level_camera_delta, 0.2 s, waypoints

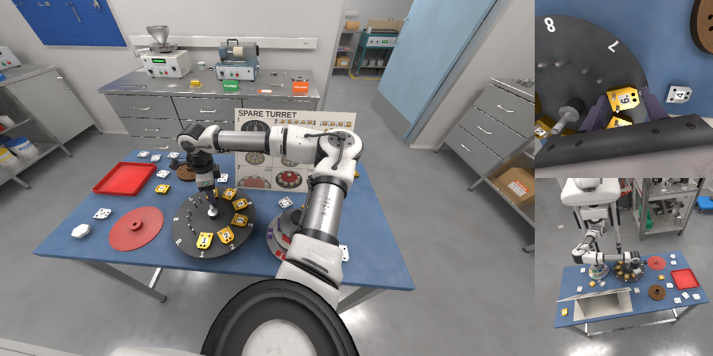R -196 495 406, 0 100 -1, -25 1 97, 58. Base. Head 8 46. Camera 551, 0 72 69, 100 0 0

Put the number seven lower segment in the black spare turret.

R508475502500508499500 B500500500
